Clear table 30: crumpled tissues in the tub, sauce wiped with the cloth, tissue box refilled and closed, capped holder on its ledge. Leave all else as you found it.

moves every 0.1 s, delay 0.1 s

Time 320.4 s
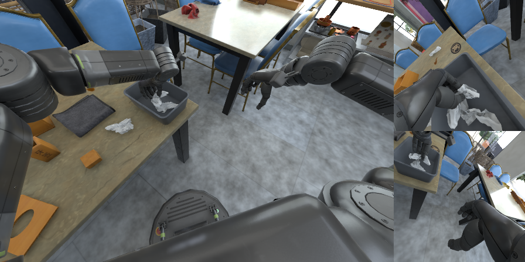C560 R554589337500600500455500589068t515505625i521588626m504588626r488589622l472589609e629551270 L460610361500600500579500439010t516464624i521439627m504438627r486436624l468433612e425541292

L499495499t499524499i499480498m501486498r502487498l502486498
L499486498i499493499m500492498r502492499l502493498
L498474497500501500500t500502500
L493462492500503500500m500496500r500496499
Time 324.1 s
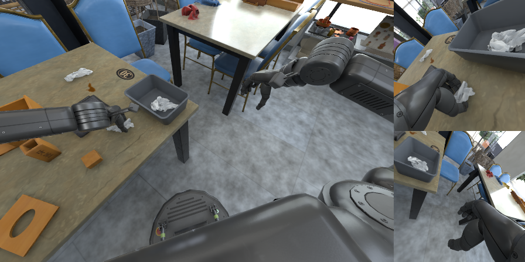C559 R554589337500600500455500589068t515505625i521588626m504588626r488589622l472589609e630552271 L427623328500600500538500407031t516479625i521432625m504433625r488433621l472410609e378544260

Lt500495500i500505500m500505500r500505500
Lt500495500i500505500m500505500r500505500
Lt500495500i500505500m500505500r500505500
Lt500495500i500505500m500505500r500505500
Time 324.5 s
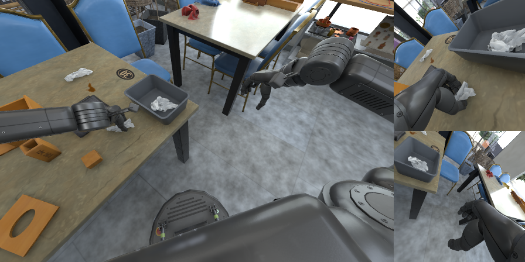C559 R554589337500600500455500589068t515505625i521588626m504588626r488589622l472589609e630552271 L427623328500600500538500407020t515474625i521439625m504439626r488439622l472410609e378544260

Lt500495500i500505500m500505500r500505500
Lt500495500i500505500m500505500r500505500
Lt500495500i500506500m500506500r500505500
Lt500495500i500506500m500506500r500505500
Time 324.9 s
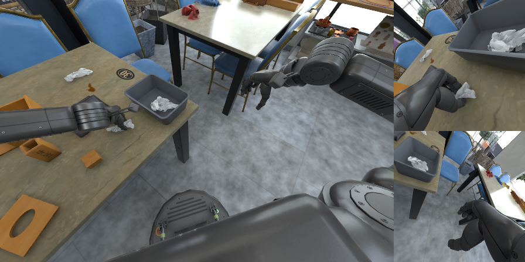C559 R554589337500600500455500589068t515505625i521588626m504588626r488589622l472589609e630552271 L427623328500600500538500407008t515468625i521444626m504445626r488445622l472410609e378544260

Lt500495500i500506499m500506500r500505500
Lt500495500i500506499r500505500
Lt500494500r500504500
Lt500493499m500502499
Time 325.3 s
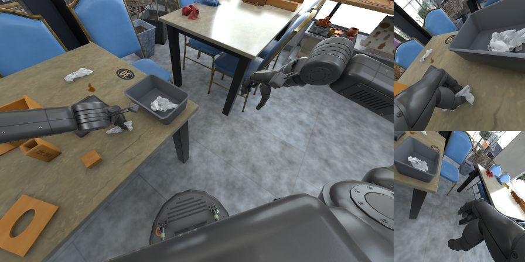C559 R554589337500600500455500589068t515505625i521588626m504588626r488589622l472589609e630552271 L427623328500600500538500407000t515464625i521449626m504452626r488451622l472410609e378544260

Lt500492498i500504499m500503499
L500494499t502478492i499511496m500506497l500501500
L500482499t504466484i498518492m501510495
L500467501t505461479i497522489m501511493l500502501
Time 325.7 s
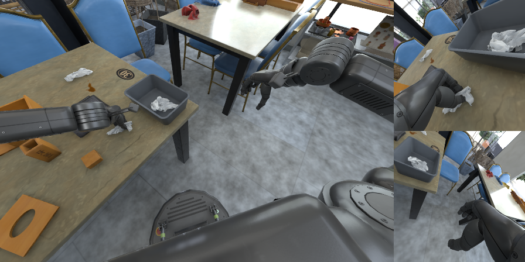C559 R554589337500600500455500589068t515505625i521588626m504588626r488589622l472589609e630552271 L427623328500600500538500407000t515462626i522450626m504453626r488453622l472410609e378544260

L502453503500498499500l500503501e502475496
L506446509500496500500e507470502
L511444518500493500500l500501500e516468512
L516446527500489500500
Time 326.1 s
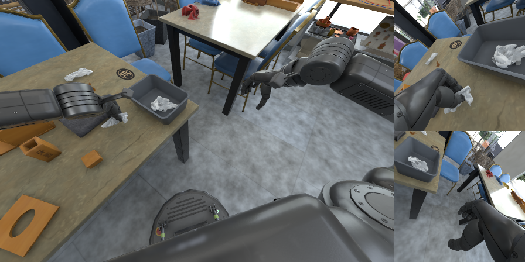C559 R554589337500600500455500589068t515505625i521588626m504588626r488589622l472589609e630551271 L428607330500600500540500408000t515461625i521449626m505452626r488453622l472413610e379535258

L520449533500486500500
L524458538500484500500l500501500
L527467544500482500500
L528483548500482500500e555494543
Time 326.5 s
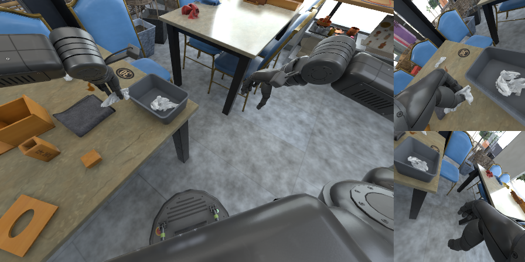C559 R554589337500600500455500589068t515505625i521588626m504588626r488589622l472589609e630551271 L435588342500600500555500416000t515461625i521449626m505452626r488453622l472413610e390525268

L529502548500483500500e559504542
L526520545500484500500
L522533537501487500500
L515542527501490500500
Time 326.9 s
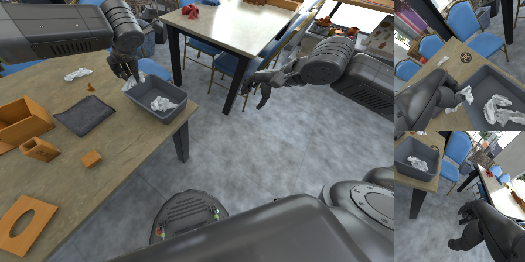C559 R554589337500600500455500589068t515505625i521588626m504588626r488589622l472589609e629552271 L446587360500600499572499431000t515461625i521449626m505452626r488453622l472414610e411527284

L509546516501494500500
L504544508
L501538503501499500500
L499527500e505513504
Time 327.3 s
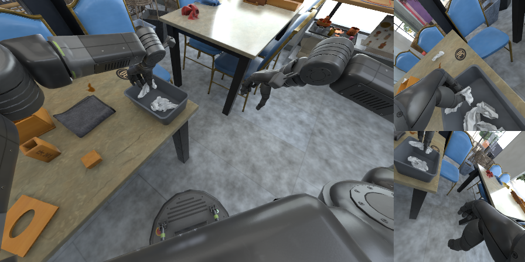C559 R554589337500600500455500589068t515505625i521588626m504588626r488589622l472589609e629552271 L451604368501600499579499438000t516461625i521449626m505452626r488453622l472414610e422539291

L499514499e503505502
hold
hold
hold
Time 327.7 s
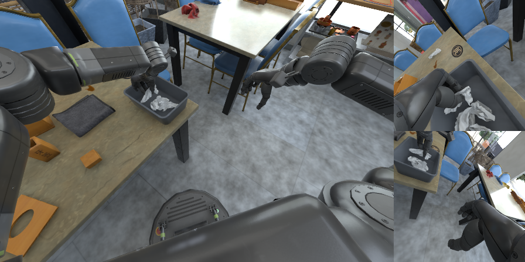C560 R554589337500600500455500589068t515505625i521588626m504588626r488589622l472589609e629551270 L451611368500600500579500439000t516461625i521449626m505452626r488453622l472414610e423541291

hold
L500498499t503476488i498511495m499501497r499491502l500499500
L500497499t500506499i500486502m498477503r498476503l501498500
L500496499t499531500i500469500m499467501r498466501l500496499
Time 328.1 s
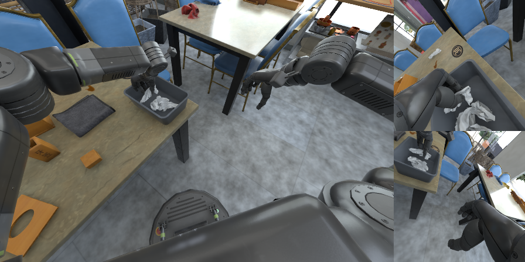C560 R554589337500600500455500589068t515505625i521588626m504588626r488589622l472589609e629551270 L451610368500600500579500439000t515460624i521448626m504451625r487448623l472414610e423541291

Lt500538500i500468499m500464500r500467498
L499495499t500530500i500480499m501480498r501480498l501498499
L499485498t500512499i500488499m500490498r501493498l500498499
L498473496m500497499r501497499l500496499
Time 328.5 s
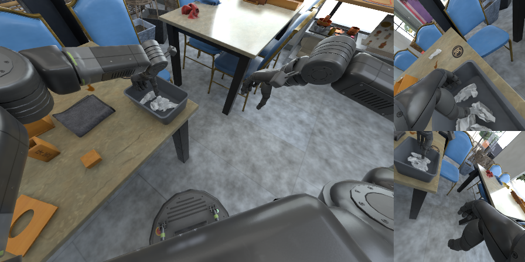C560 R554589337500600500455500589068t515505625i521588626m504588626r488589622l472589609e629551270 L451609368500600500579500439064t515494624i521416626m504414626r487413622l473413610e423541291

L492462487500503500500i500496499
L485458477500506500500
L476463464500509500500e455469473
L471473454500511500500e449472466
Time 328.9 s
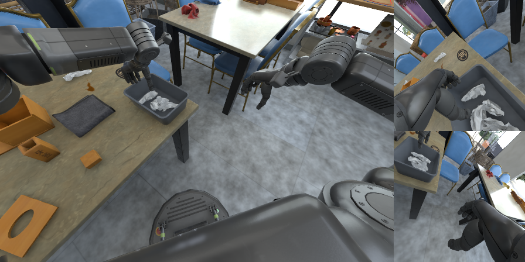C560 R554589337500600500455500589068t515505625i521588626m504588626r488589622l472589609e629551270 L447595363500600500576500435069t515495624i521411625m504412625r487411622l473409609e416534288

L467480448500512500500
L467482447500512500500
L467483447500512500500
L467483447499512500500
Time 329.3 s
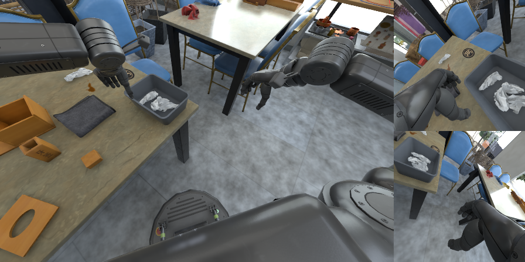C559 R554589337500600500455500589068t515505625i521588626m504588626r488589622l472589609e630552271 L435588344500600501565501424069t515495624i521411625m504412625r487411622l473409609e396525274

L467484447499513500500e456496443
L466486447499513500500e460499439
L466488446499513500500e462506434
L466490446500512500500
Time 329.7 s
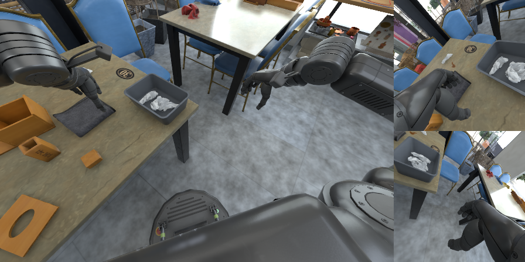C559 R554589337499600500455500589068t515505625i521588626m504588626r488589622l472589609e630552271 L423583324500600501551500414069t515495624i521411625m504412625r487411622l473409609e379524252

L466493445500512500500
L466495445500513500500
L466498446499513500500
L466501446499513500500
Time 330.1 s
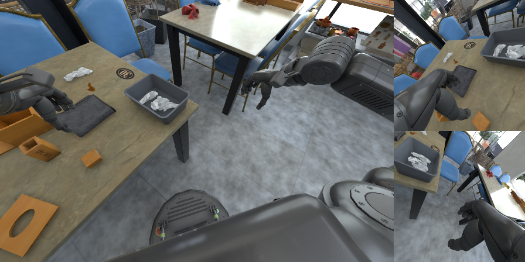C559 R554589337500600500455500589068t515505625i521588626m504588626r488589622l472589609e630551271 L410580304500600501536501407069t515495624i521411625m504412625r487411622l473409609e366532225

L466503446499512500500
L466506446500512500500
L466508446500513500500
L466510447500513500500e528557435
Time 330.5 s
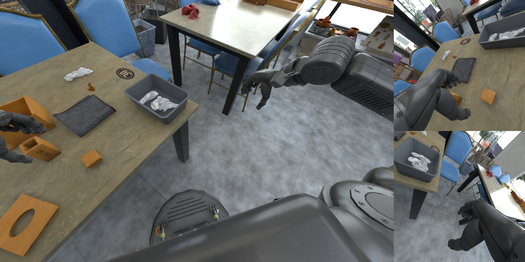C559 R554589337500600500455500589068t515505625i521588626m504588626r488589622l472589609e630551271 L397582284500600501520501402069t515495624i521411625m504412625r487411622l473409609e365550195

R500499500 L466510447499513501500e533554446
L466511448499513501500e536549454
L467510449499512501500e536539462
L470510453499511500500e532530470
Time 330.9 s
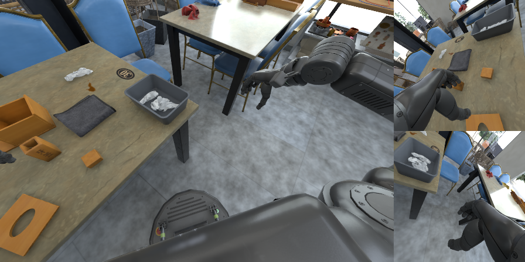C559 R554589337500600500455500589068t515505625i521588626m504588626r488589622l472589609e630552271 L384586264500600501504501400069t515495624i521411625m504412625r487411622l473409609e377571173

L476508462499509500500e525521478
L481506471499507500500e517513487
L489503484499505500500
hold
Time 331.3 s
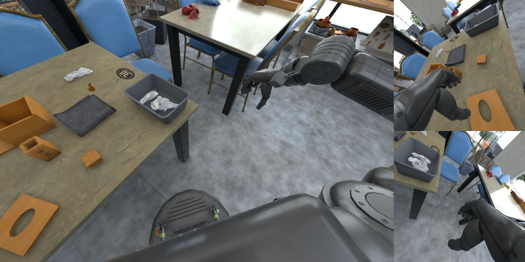C559 R554589337500600500455500589068t515505625i521588626m504588626r488589622l472589609e630552271 L375589250500600501493501400069t515495624i521411625m504412625r487411622l473409609e387580164

hold
L500500501
hold
B501502503
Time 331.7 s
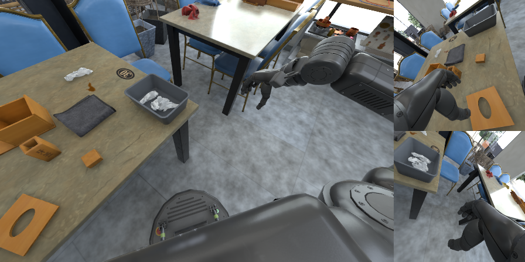C559 R554589337500600500455500589068t515505625i521588626m504588626r488589622l472589609e630552271 L374589250500600500491500400069t515495624i521411625m504412625r487411622l473409609e388581163

B505509510
B511518521
L496501502500500500500 B517527533
L495502502 B521536544
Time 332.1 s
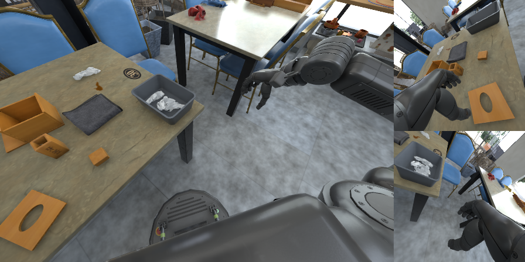C559 R554589338499600500455500589068t515505625i521588626m504588626r488589622l472589609e630552270 L374589250500600500491500400069t515495624i521411625m504412625r487411622l473409609e387581164

B525544553
B529551560
B531555566
B532559571
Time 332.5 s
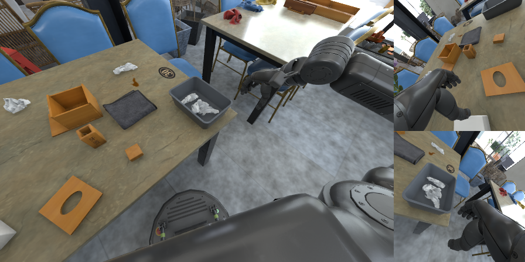C559 R554589337499600500455500589068t515505625i521588626m504588626r488589622l472589609e634552268 L374589250500600500491500400069t515495624i521411625m504412625r487411622l473409609e389581165

B533561574
B533561573
B532559570
B531557567
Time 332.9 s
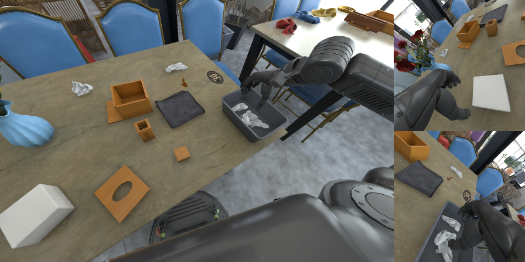C559 R554589337500600500455500589068t515505625i521588626m504588626r488589622l472589609e635551267 L375589249500600500491500400069t515495624i521411625m504412625r487411622l473409609e391581164

B529552563
B526545555
B522537546
B518530536
